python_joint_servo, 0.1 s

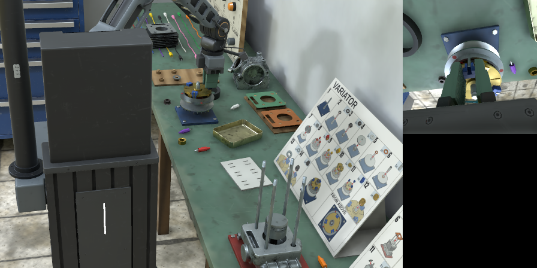R joints 57 35 97 0 49 -148, 320 -406 120, 0 1 -100, -100 -1 0, 17. Torso joints 483. Base. Camera -1361 121 946, 83 -25 -50, -26 -96 6
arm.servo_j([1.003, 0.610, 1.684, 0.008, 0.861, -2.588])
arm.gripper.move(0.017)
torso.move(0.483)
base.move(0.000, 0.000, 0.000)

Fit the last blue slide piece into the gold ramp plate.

arm.servo_j([1.004, 0.610, 1.688, 0.008, 0.855, -2.589])
arm.gripper.move(0.000)
